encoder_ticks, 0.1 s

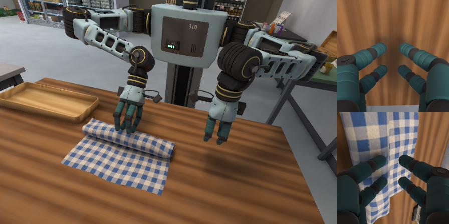R joints 93 32 -102 111 52 -75 87, 535 -69 80, 59 -1 -81, 81 0 59, 16, tips 18 -16 131, 19 16 131, -19 16 131, -19 -16 131. L joints 86 44 -80 94 87 -98 49, 506 197 116, 0 0 -100, -100 1 0, 16, tips 19 16 131, 19 -16 131, -19 -16 131, -19 16 131. Torso joints 620. Base. Camera 891 140 452, -78 -17 -60, -28 96 9
3104,2409,891,3310,2636,1189,3042,16,18,-16,131,19,16,131,-19,16,131,-19,-16,131,3027,2552,1140,3119,3043,938,2607,16,19,16,131,19,-16,131,-19,-16,131,-19,16,131,620,0,0,2048

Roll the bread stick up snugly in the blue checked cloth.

3091,2393,891,3250,2636,1218,3011,16,18,-16,131,19,16,131,-19,16,131,-19,-16,131,3027,2552,1140,3120,3042,938,2608,16,19,17,132,19,-17,131,-19,-16,131,-19,16,131,620,0,0,2048
